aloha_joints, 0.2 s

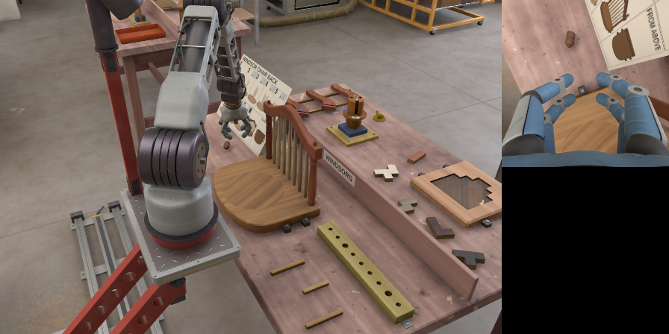R joints -55 52 99 11 10 61, 551 542 147, 16 29 -94, 95 -31 7, 33, tips 18 -25 147, 18 24 147, -18 25 147, -18 -24 146. Torso joints 564. Base. Camera -4 -823 1012, 34 75 -57, 91 -42 -2
[-0.959, 0.907, 1.734, 0.198, 0.168, 1.070, 0.26, 0.018, -0.025, 0.147, 0.018, 0.024, 0.147, -0.018, 0.025, 0.147, -0.018, -0.024, 0.146, 0.564, 0.000, 0.000, 0.000]

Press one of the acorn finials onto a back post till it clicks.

[-0.979, 1.014, 1.489, 0.108, 0.419, 1.235, 0.26, 0.018, -0.025, 0.147, 0.018, 0.024, 0.146, -0.018, 0.025, 0.146, -0.018, -0.024, 0.147, 0.564, 0.000, 0.000, 0.000]
